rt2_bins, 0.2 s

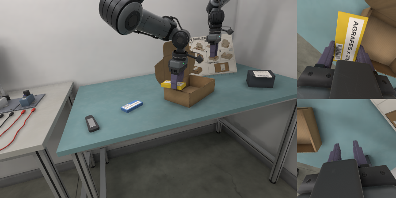R 260 -287 182, 0 0 -100, 17 -99 0, 32. L 233 116 122, 12 3 -99, 23 -97 0, 55. Base. Camera -236 703 408, 69 -58 -43, -68 -73 -10

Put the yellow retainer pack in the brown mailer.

0 128 128 128 128 128 128 168 126 91 128 128 128 117 122 128 128 128
